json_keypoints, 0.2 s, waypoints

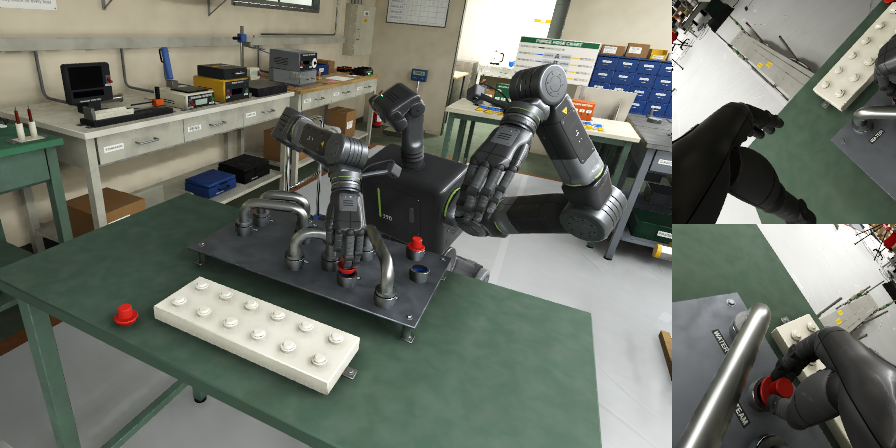R 557 151 961, 0 0 -100, 71 71 0, 15, tips 15 29 124, 23 57 125, 7 61 126, -11 43 56, -22 42 51. L 473 356 1134, 0 0 -100, -100 0 0, 96, tips 15 12 123, 21 -106 124, 4 -106 125, -13 -107 122, -28 -104 102. Base. Camera 1194 625 1411, -70 -57 -43, -66 75 8
{"right": {"points": [557.5, 151.0, 1080.6, 545.0, 139.1, 960.6, 569.7, 163.7, 960.7], "thumb": [15.4, 29.0, 124.4], "index": [23.4, 57.2, 125.3], "middle": [6.7, 60.6, 125.7], "ring": [-10.5, 43.3, 55.6], "little": [-22.1, 42.3, 50.8]}, "left": {"points": [473.2, 356.4, 1254.2, 415.0, 356.0, 1134.3, 531.0, 356.0, 1134.1], "thumb": [15.1, 12.0, 123.1], "index": [21.1, -105.7, 124.2], "middle": [4.0, -106.2, 125.3], "ring": [-12.5, -106.9, 121.5], "little": [-28.1, -104.4, 102.2]}, "base": [0.0, 0.0, 0.000]}

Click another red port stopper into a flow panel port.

{"right": {"points": [557.3, 152.5, 1072.4, 550.0, 145.7, 952.4, 564.2, 159.8, 952.4], "thumb": [16.5, 48.0, 118.4], "index": [22.0, 50.9, 123.2], "middle": [5.8, 48.6, 119.8], "ring": [-10.2, 43.0, 55.6], "little": [-21.7, 42.2, 50.8]}, "left": {"points": [473.1, 356.3, 1254.2, 414.9, 356.2, 1134.3, 530.9, 356.2, 1134.1]}}
